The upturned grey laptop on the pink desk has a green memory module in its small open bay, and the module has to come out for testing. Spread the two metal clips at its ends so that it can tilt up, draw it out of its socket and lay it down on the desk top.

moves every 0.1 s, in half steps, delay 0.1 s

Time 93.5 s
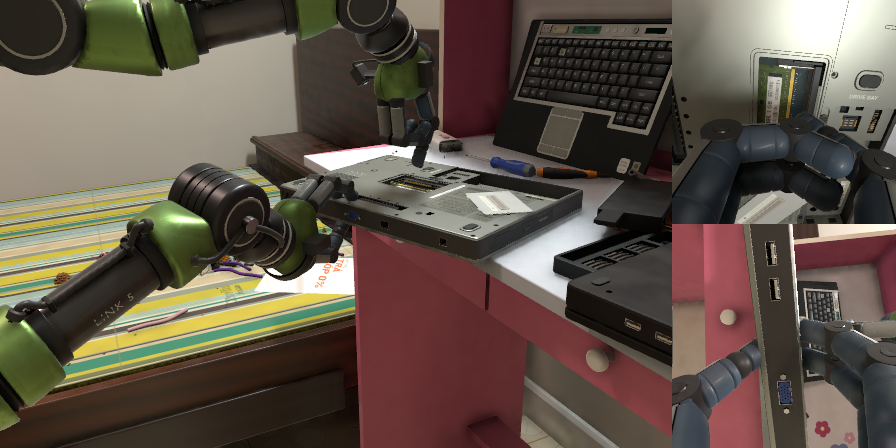C520 R501560441553499585499400499017t500483644i512517645m488517645e411561333 L524549456507599507572490568000t500516645i512522597m488522597e423499421

hold
hold
L494508499
L496518498
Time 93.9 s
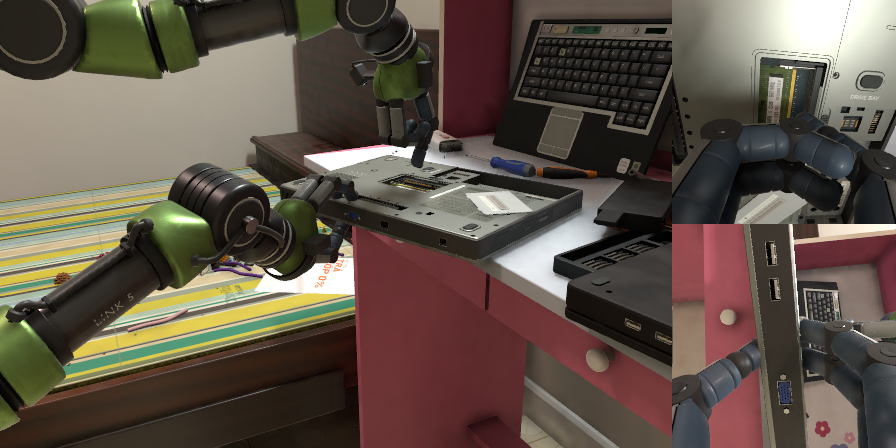C520 R501560441553499585499400499017t500483644i512517645m488517645e411561333 L524549456507599507573490568000t500516645i512522597m488522597e423500421

L496526498
L496524498
L495520496
L493516497
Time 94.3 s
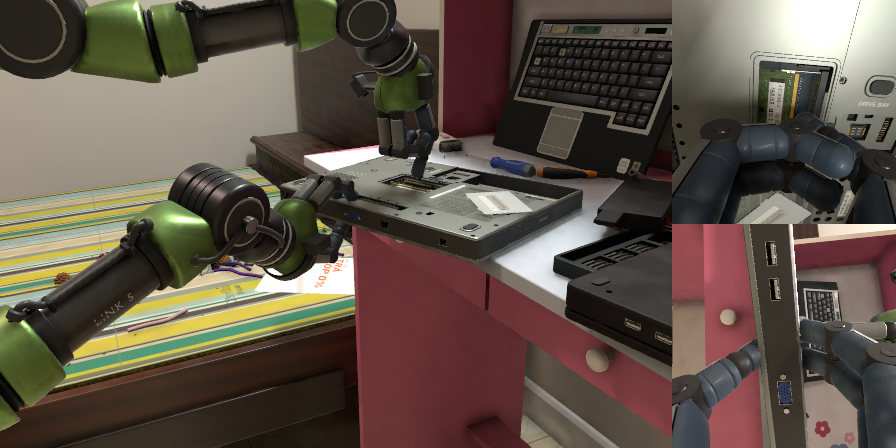C520 R501560441553499585499400499017t500483644i512517645m488517645e411561333 L524553456507600507572490568000t500516645i512522597m488522597e423500421

L494510499
L494506499
hold
hold
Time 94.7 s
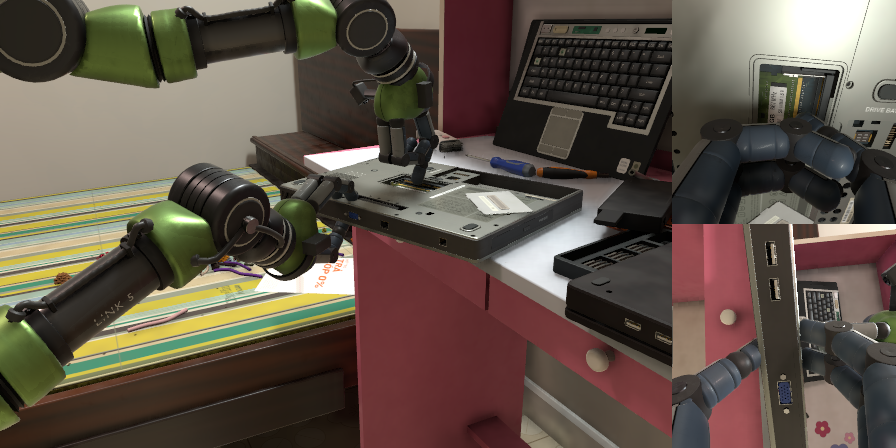C520 R501560441553499585499400499017t500483644i512517645m488517645e411561333 L524555456507599507572490568000t500516645i512522597m488522597e423500421

hold
L494500499
L494502499
hold
hold
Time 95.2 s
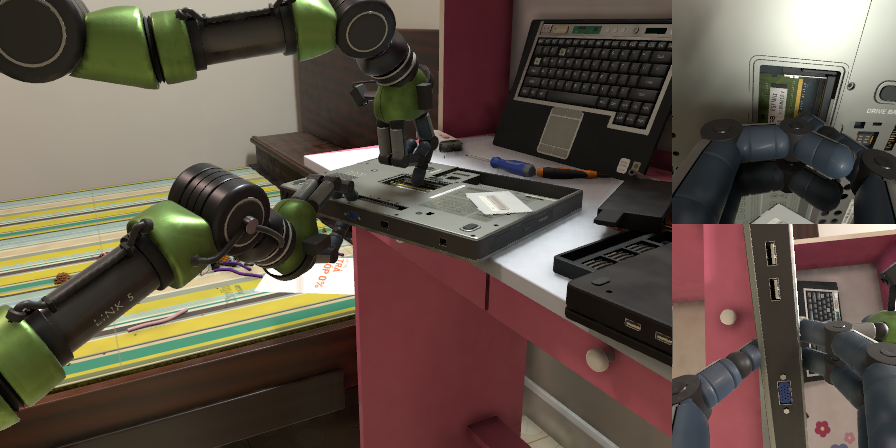C520 R501560441553499585499400499017t500483644i512517645m488517645e411561333 L524556456507599507573490568000t500516645i512522597m488522597e423500421

hold
L496500498
L496502498
hold
